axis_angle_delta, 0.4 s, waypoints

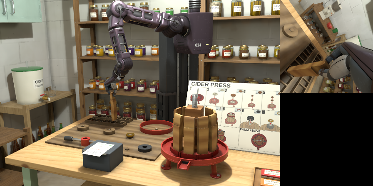R 1 -493 178, -21 23 -95, -77 -64 2, 2, tips 13 28 104, 14 48 106, 6 38 53, -8 34 48, -18 35 43. Base. Camera 1451 -1060 526, -87 44 -22, 45 89 -2

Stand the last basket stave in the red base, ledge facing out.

position: 4.6 -4.4 1.5; rotation: -0.04 0.06 1.00 18.0; gripper: 0.0; thumb: 0.2 1.3 -0.5; index: 0.2 -1.3 -0.5; middle: 0.0 0.0 0.0; ring: 0.0 0.1 -0.1; little: 0.0 -0.1 0.0
base: 0.0 0.0 0.0
